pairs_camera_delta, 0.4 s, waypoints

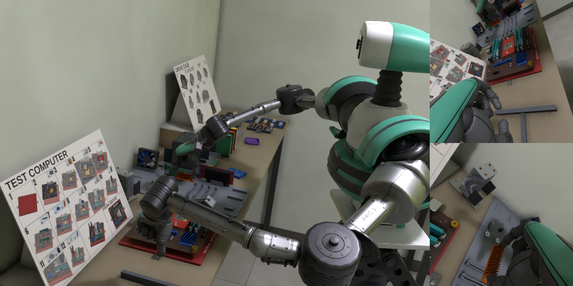R -101 103 1510, -5 87 48, -91 -24 35, 29, tips 15 17 124, 16 77 126, 6 44 63, -10 41 58, -20 38 54. L -125 245 1018, -9 93 36, 15 37 -92, 8, tips 18 -30 107, 18 -64 108, 7 -44 74, -10 -41 66, -22 -39 60. Base. Camera 1565, 10 -93 -35

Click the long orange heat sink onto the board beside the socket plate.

R: position x=+23 y=+48 z=-82 rotation rx=+0.9 ry=-3.4 rz=-1.8 grip=-15 thumb thumb_x=+3 thumb_y=+32 thumb_z=-9 index index_x=+2 index_y=-32 index_z=-9 middle middle_x=+0 middle_y=+0 middle_z=+1 ring ring_x=+0 ring_y=+0 ring_z=-1 little little_x=+1 little_y=+1 little_z=+0 | L: position x=+0 y=+0 z=+0 grip=-1 thumb thumb_x=+1 thumb_y=+0 thumb_z=-1 index index_x=+0 index_y=+0 index_z=+0 middle middle_x=+0 middle_y=+0 middle_z=+0 little little_x=+0 little_y=-1 little_z=+0
